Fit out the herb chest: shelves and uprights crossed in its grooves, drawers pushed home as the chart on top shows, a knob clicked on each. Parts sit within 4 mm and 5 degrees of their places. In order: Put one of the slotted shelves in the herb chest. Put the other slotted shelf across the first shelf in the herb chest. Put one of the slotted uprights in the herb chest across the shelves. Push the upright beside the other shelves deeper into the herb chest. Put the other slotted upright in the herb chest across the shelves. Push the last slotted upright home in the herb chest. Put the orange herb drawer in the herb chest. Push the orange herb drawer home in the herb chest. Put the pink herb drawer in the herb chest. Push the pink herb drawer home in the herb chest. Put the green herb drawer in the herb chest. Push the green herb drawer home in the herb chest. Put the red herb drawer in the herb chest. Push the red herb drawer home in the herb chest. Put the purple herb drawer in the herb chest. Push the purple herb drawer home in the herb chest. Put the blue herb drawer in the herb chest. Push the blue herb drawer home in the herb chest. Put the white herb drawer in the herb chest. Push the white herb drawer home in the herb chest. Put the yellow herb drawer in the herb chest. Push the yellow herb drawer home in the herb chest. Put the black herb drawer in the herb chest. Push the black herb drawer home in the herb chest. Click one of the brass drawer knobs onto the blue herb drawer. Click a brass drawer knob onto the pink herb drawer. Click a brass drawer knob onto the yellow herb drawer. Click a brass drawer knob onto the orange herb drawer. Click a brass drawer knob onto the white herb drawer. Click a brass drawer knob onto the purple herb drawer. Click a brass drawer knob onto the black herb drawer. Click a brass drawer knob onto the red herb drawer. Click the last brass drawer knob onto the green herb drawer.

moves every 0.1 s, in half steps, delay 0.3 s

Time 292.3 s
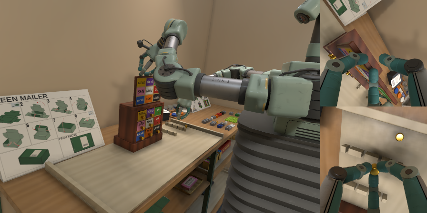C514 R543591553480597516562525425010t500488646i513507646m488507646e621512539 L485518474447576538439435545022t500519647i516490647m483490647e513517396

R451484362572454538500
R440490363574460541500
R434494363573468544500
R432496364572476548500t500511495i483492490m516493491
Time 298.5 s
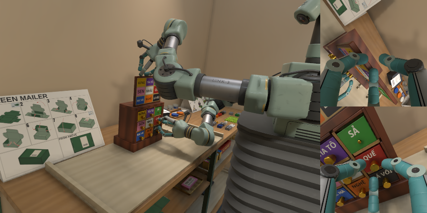C514 R513583489420500560530587540031t500477646i521512647m479512646e585551510 L485518474448576539439435545022t500519647i516490647m483490647e513517397

R570504622440506450500t500506497i491495496m508495496
R574504635430514448500t500501500i499499500m501499500
R574506635425520451500t500503500i497498499m504498499
R571506633420528455500t500497502i503501502m497502502
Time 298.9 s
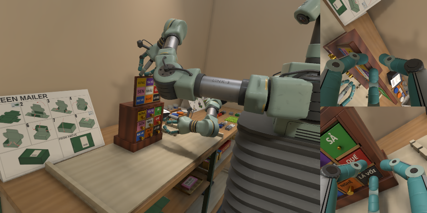C514 R520584497422522558543586527025t500479646i518511646m482511646e592542521 L484518474448576539439435545022t500519647i516490647m483490647e513517397

R568506630419536458500t500497502i504502502m496502502
R562504621421544461500m496502502
R557502617426552463500 Li508489503
R555502616431562463500e524482505
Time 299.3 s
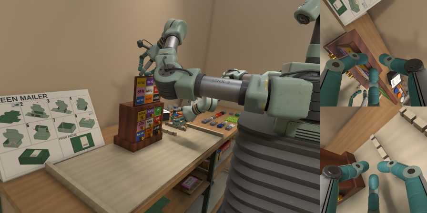C514 R534587521441565547568572486017t500482645i514508645m486508644e614517537 L485518474447576539439435545022t500519647i517490647m483490647e513517397

R555506616436570461500e495496498
R551508604444570459500e468510493
R544510588454564462500e443514486
R532520560469548470500e441520485 Li507489504
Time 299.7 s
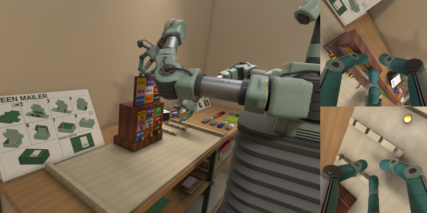C514 R545589542469592525569540440025t500479647i518510646m482510646e627508540 L485518474447576538439435545022t500519647i517490647m484490647e513517397

R520534535483530481500
R511530515
hold
R502504499500502500500
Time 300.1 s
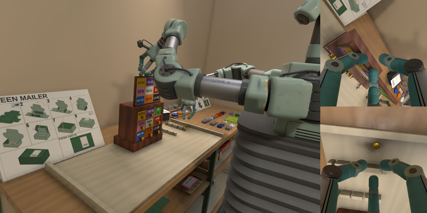C514 R554592558496600503545504411025t500479647i518510646m482510646e621510539 L485518474447576539439435545023t500519647i517490646m484490646e513517397

hold
Li506490504
hold
R499506498
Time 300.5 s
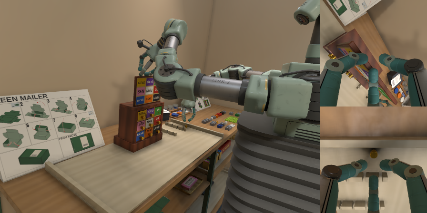C514 R555596560500600500540500408025t500479647i518510646m482510646e618512538 L485518474447576538439435545023t500519647i517490647m484490647e513517397

R501526497
R500544496
R500546496
R498538496 Lm494488503
R499530498
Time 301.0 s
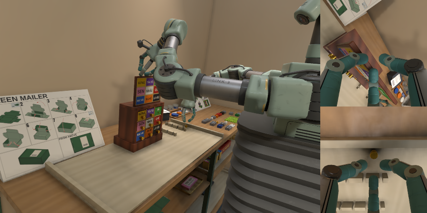C514 R555598560500600500539500408025t500479647i518510646m482510646e618513538 L485518474447576538439435545022t500519647i517490647m483490647e513517397

R501524497t500502499i499499499m501499499
R503514501t500506498i494497498m505497498
R503506503t500501500i499500500m501500500
Rt500503499i496498499m504498499 Li507490503
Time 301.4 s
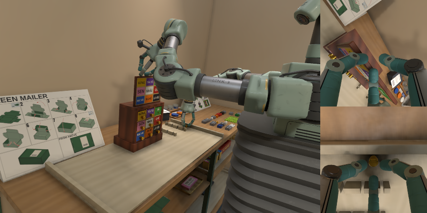C514 R555605560500600500540500408025t500479647i518510646m482510646e616518537 L485518474447576538439435545022t500519647i516490647m483490647e513517397

R502498499t500503498i496497498m504498498
Rt500504499m504498499
Rt500505498i494496497m505497498
Rt500507497i493494496m506497497
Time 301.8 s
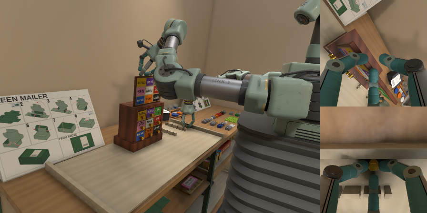C514 R556607561500600500540500408019t500482646i515509646m485509645e616520537 L485518474447576538439435545022t500519647i516490647m483490647e513517397

R502496495i492494496m505497497
R508496490i493493496
R516496482
R524498476i496492497
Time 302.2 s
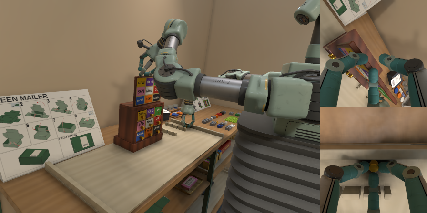C514 R556608561500600500539500408012t500484645i513509645m491505643e616520537 L485518474447576538439435545022t500519647i517490647m484490646e513517397

R530498469t500507498 Li506490503
R535498466e528484509
R534496465e530488508
R530496464e525488506 Lm493489504
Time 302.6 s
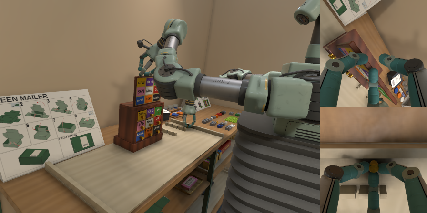C514 R558607559500600500540500408009t500484645i511510645m493504641e619519538 L485518474447576539439435545022t500519647i517490647m484490646e513517397

R523498463i495491496
R513498466
R506498469t500504498i497495498
Rt500501500i499499500
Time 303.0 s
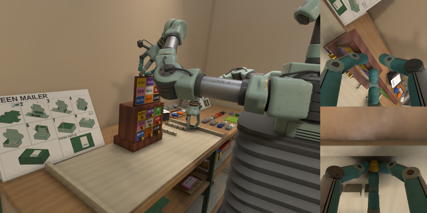C514 R564607553500600500539500408009t500485646i512510645m493504641e625516540 L485518474447576539439435545022t500519647i517491647m484490646e513517397

Rt500499500i501501500m499501500
Rt500498500i502501500m497502500
R501498497t500498499
Rt500498500i502500500
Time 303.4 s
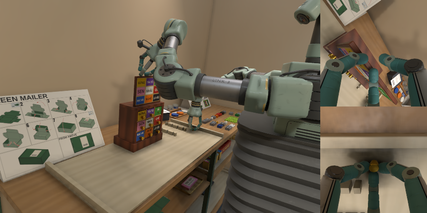C514 R565607548500600500539500408010t500484646i512510645m493504641e627515540 L485518474448576539439435545022t500519647i517491647m484490647e513517397

Rt500499500
Rt500498500m497501502
Ri502500501m495503504
Rt500498501i503499501m494504504 Li505490503
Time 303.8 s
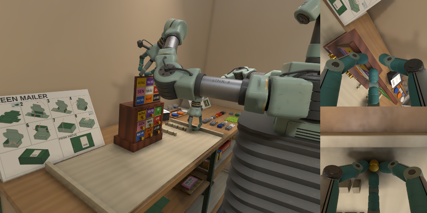C514 R565607548500600500539500408015t500482646i514511645m491506641e627515540 L485518474448576539439435545022t500519647i517491647m484490647e513517397

Rm494503503
hold
Rm497501501
hold
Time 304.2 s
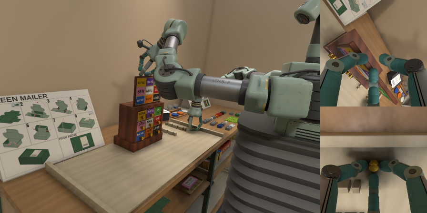C514 R565607548500600500539500408022t500479646i517510646m486509645e627515540 L485518474448576539439435545022t500519647i517490647m484490647e513517397

hold
R503498501
R504498505
R508496507
R508496507
hold
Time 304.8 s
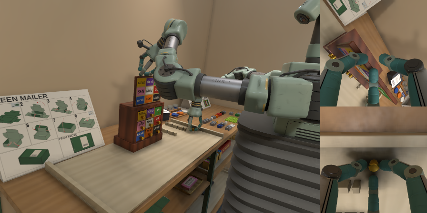C514 R565607548500600500540500408025t500479647i517510646m482510646e627515540 L485518474448576539439435545022t500519647i517490647m484490647e513517397

hold
hold
Rt500506499i497498500m504498500
hold
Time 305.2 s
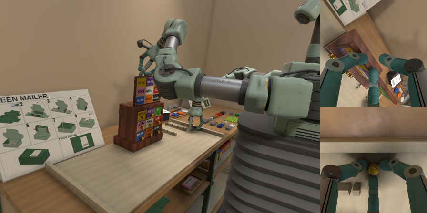C514 R567607550500600500539500408025t500479647i517510646m482510646e628515541 L485518474448576539439435545022t500519647i517490647m484490647e513517397

Rt500505500i496498500m504498500
R499498498t500504500i496498500m504498500
Rt500504500i496498500m504498500
Rt500501500i501500500m502499500 Li504489503
Rt500504498i495497497m505497497
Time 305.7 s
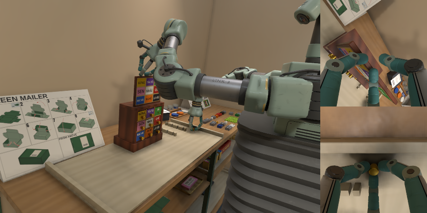C514 R567607550500600500539500408016t500484646i515508646m485508646e629515541 L485518474448576539439435545022t500519647i517490647m484490647e513517397

Rt500508495i488493493m511493493
Rt500511494i485492491m514492491
Rt500510495i486492492m513493492
Rm512493493
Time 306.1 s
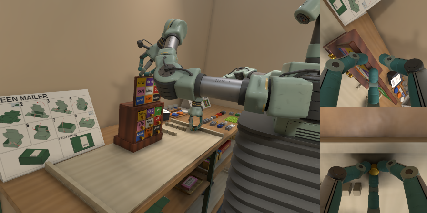C514 R567607550500600500539500408013t500486647i514508647m487508647e628515541 L485518474448576539439435545022t500519647i517490647m484490647e513517397

hold
Rm513493492
hold
Rt500510495i486492492
Rm514493492
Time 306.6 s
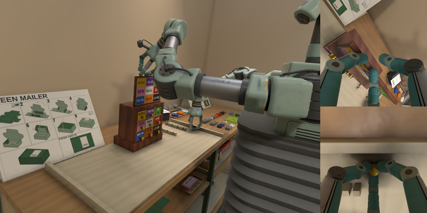C514 R567607550500600500539500408011t500487646i512507646m488507646e628515541 L485518474448576539439435545022t500519647i517490647m484490647e513517397

Rt500511494i485492491
Ri485491491m514492492 Li504490503
hold
hold
R501472497
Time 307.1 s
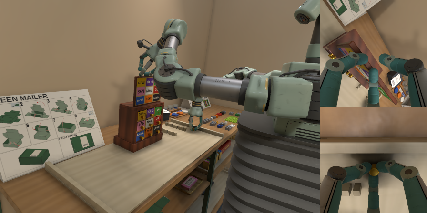C514 R567607550500600500539500408011t500487646i513507646m488507646e628515541 L485518474448576539439435545022t500519647i517490647m484490647e513517397

R498448495502498504500
R491436484504490518500
R483442472508480536500
R472454453516468559500 Lm493489504
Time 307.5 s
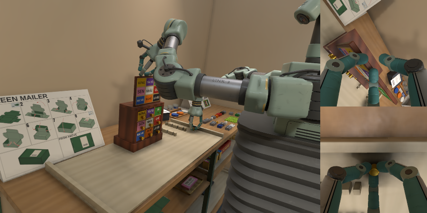C514 R567606550500600500539500408011t500487646i513507646m488507646e629515541 L485518474448576539439435545022t500519647i517491647m483490647e513517397

R462462440523460575500
R458468431527458580500
R458470431530460576500e583552493
R457472434531464569500e568566491
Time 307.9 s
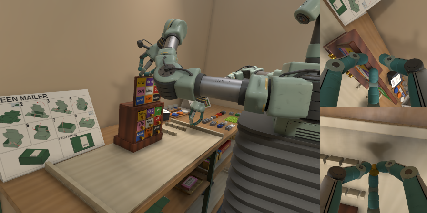C514 R563597545476597505549516414011t500487646i513507646m488507646e639512542 L485518474448576539439435545022t500519647i517491647m483490647e513517397

R457476434533468564500e546570490
R458474436537472558500e526572488 Li504489503
R458476436540476554500e514578487
R450472428548478553500e493592484
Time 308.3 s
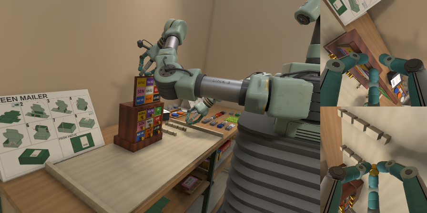C514 R554591534436576510552553433011t500487645i513507646m488507646e655520541 L485518474447576539439435545022t500519647i516491647m483491647e513517397

R439468418558482555500
R428462403570488554500
R417454388581498549500
R408448379587512537500e363652430
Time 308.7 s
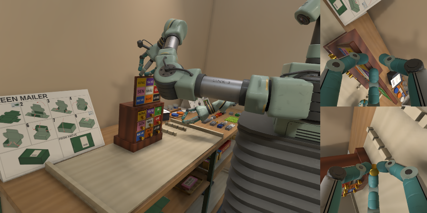C514 R545587523414549515539581457011t500487645i513507646m488507646e658533539 L485518474448576539439435545022t500519647i516491647m483491647e513517397

R404444375590528519500e333660398
R411448380584540501500 Lm493489503
R420454391576546488500 Li504489502
R432464417559542484500
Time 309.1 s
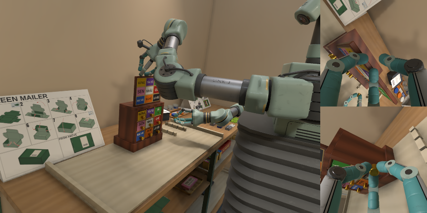C514 R531579505406514530515599501011t500487645i513507646m488507646e643555533 L485518474448576539439435545022t500519647i516491647m483491647e513517397

R444476453538532487500
R458486484520518491500
R476494500509508496500
Li505489503
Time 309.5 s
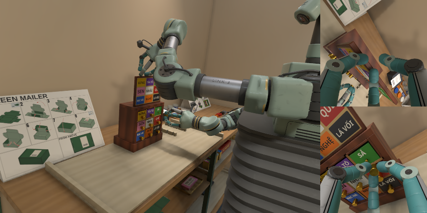C514 R517571489417501555526590536011t500487645i513507646m488507646e614577511 L484518474448576539439435545022t500519647i516491646m483491646e513517397

hold
Lm494489504
hold
R499498498 Lm495489504
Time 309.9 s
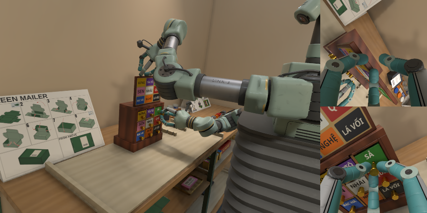C514 R513570488420500560530586540011t500487645i513507646m488507646e607578505 L484518474448576539439435545023t500519647i516490646m483491646e513517397

R495498502
R487498506 Li505489503m495488504
R486498508
R486498508
R490498507
R491498504
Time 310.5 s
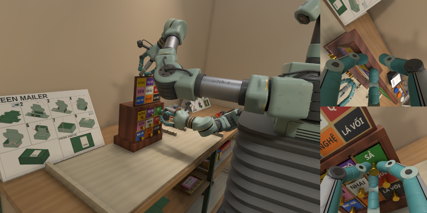C514 R512570489420500560530586540011t500487645i513507646m488507646e606578505 L485518474448576539439435545022t500519647i516490646m483491647e513517397

R495498502
hold
Lm495488503
hold
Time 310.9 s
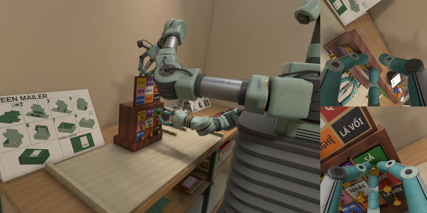C514 R510570490420500560530586540011t500487645i513507646m488507646e605577505 L485518474448576539439435545022t500519647i517490646m483491647e513517397

Li505490503
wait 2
R496498502
R493498503
R491498504t501511495i484492491m514493492
R491498504 Li505490504
R492498506
R492500506
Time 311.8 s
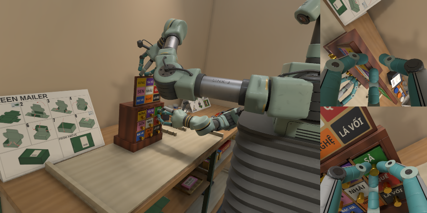C514 R509570491420500560530586540011t500487645i512507646m488507646e605576506 L485518474448576539439435545022t500519647i517490646m483491647e513517397

hold
hold
Rt501508496i487493493m511494494 L518504485
R493500503t500503499i495497498m504498498 L533492467502498495500t500503500i509488503m493486502
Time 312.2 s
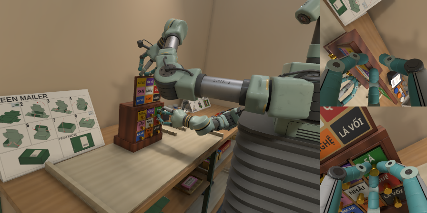C514 R509570491420500560530586540011t500488646i512507646m489507645e605576506 L485518474447576539439435545022t500519647i516491647m483491647e513517397

Rt500499500i500501500m499500500 L539492441510488489500t500512500i517482501m484481501
R495498502t500498500i501501500m498501500 L529492419520476482500t500513499i515491498m489496498
R498498501t500498500i502502500m497502501 L508512397532462470500t500510500i506502498m494504498
R502498499t500496500i503502500m496503500 L489530384542450461500i500507498m500507499e464536378
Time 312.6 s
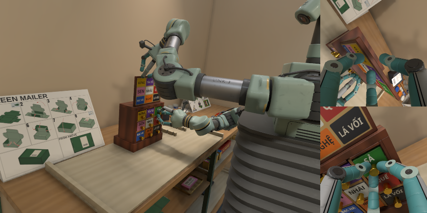C514 R509570491420500560530586540012t500486646i513507646m488507645e605576506 L488518471448576539438435544036t500521647i522482650m479480649e512516395

R505498496t500491501i507504501m493504501 L474544375549440454500i497506499m501505499
R508496494t500490501i508505501m493504501 L471548373550436451500
R517496488t500490501i507505501 L471548373548434450500
R525496482t500497500i502501500 L473548372547434448500e503558360
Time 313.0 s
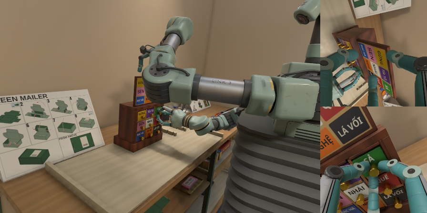C514 R509570491420500560530586540018t500484645i516509646m485509645e605576506 L489520454452577542420442515053t500533647i531481647m470482647e506516378

R528496483496498500500t500501500i499499500 L474548374544434447500e513560364
R527490492489494500500t500496500i503502500m495503500 L474550374542434448500e524560364
R534480513467482500500t500493500i506504500m492504500 L472550374540432449500e533552369
R547468531443468500500t500493500m493504500e571450589 L471550377540432449500e543546371
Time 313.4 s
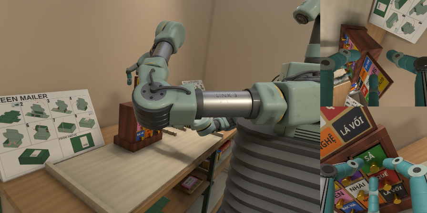C514 R511570489420500560530586540034t500474646i523513647m479512647e606577505 L483529433458577547410471468051t500533647i529483647m471483646e503525353

R559456548419458500500i504502500e604416622 L472548381539434450500e548540377
R566450558404454497500 L474546384535436451500e554530386
R573452564395456491500 L476544384533436452500e558522390
R578456566390462484500e667360602 L473546383533434452500e562514395
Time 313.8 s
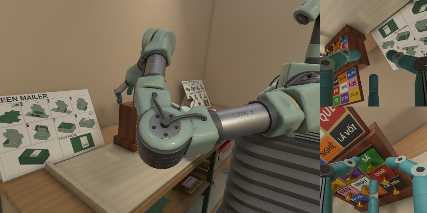C514 R517568491413513548527593524047t500468646i527516647m472516647e612576511 L478539411462577551428510432051t500533647i529483647m471483646e508535330

R579460563394472480500e656374568 L476542393529438456500e558508410
R573466559405482479500e630394540 L478536409525448462500
R567472555415490477500e601402524 L483528424521456469500
R564480559421500472500 L486526436517464475500
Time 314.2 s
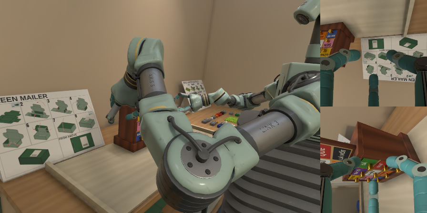C514 R529562501407537510533590472049t500467646i528516647m471516647e637554533 L473547391465577553466542416051t500533647i529483647m471483646e518539309

R565484565423510467500 L489520448512470479500
R569488570424518462500 L492516458510476482500
R571488580425532455500 L496508471508484488500
R572488597428550447500 L499504483
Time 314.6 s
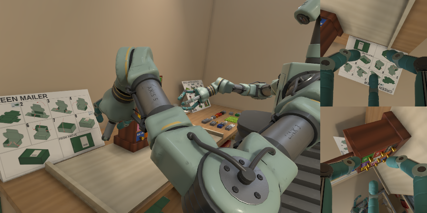C514 R540558510414548484546560435050t500467646i528516647m471516647e657536539 L470552378465577553497556417051t500533647i529483647m471483646e527539297

R564488607438568445500
R549488614452580447500 L501498497500498500500
R532488600469576457500
R519488581482564469500
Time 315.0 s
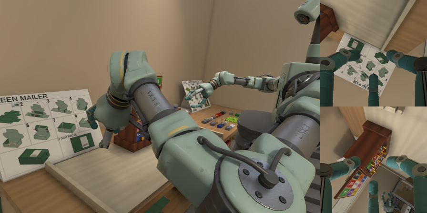C514 R552557525424561478538514409050t500467646i528516647m471516647e667525539 L469554374466577553509559420051t500533647i529483647m471483646e530537293

R511490552492544482500 L502498499
hold
hold
hold
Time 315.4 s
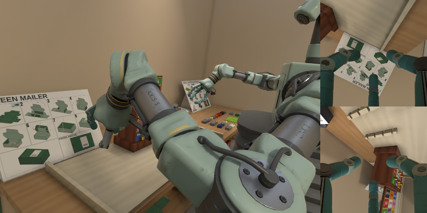C514 R558555542435576494497490401050t500467646i528516647m471516647e666522539 L469554374465577553509559420051t500533647i529483647m471483646e530537293

hold
R501498497500500500500
hold
L503500501
hold
L503500501
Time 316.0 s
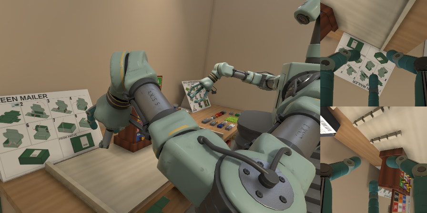C514 R558555544436577498490490401050t500467646i528516647m471516647e665521539 L469554374465577553509559420051t500533647i529483647m471483646e530537293

hold
hold
hold
L502498499
hold
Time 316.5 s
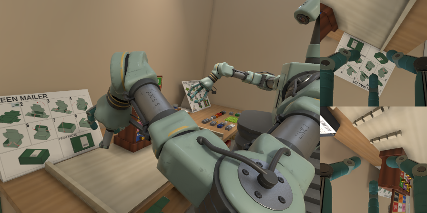C514 R558555544436577498491490401050t500467646i528516647m471516647e665521539 L469555374465577553509559420051t500533647i529483647m471483646e530537293

hold
hold
hold
hold
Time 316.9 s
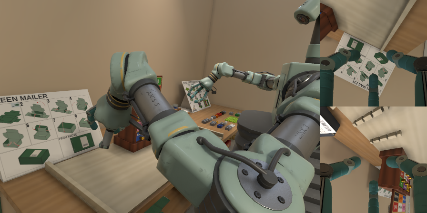C514 R558555544436577498491490401050t500467646i528516647m471516647e665521539 L469555374465577553509559420051t500533647i529483647m471483646e530538293

hold
hold
hold
hold
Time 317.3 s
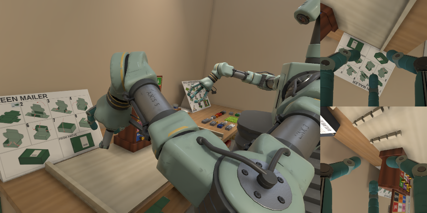C514 R558555544436577498491490401050t500467646i528516647m471516647e665521539 L469555374465577553509559420051t500533647i529483647m471483646e530538293

done
